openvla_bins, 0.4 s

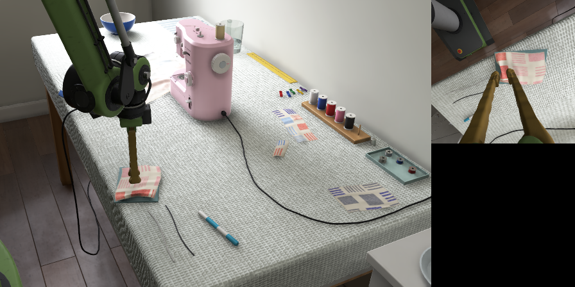R -191 71 1189, -2 87 49, -21 -48 85, 17. Camera 753, 2 -85 -52

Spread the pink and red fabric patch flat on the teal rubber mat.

128 127 127 131 127 129 44
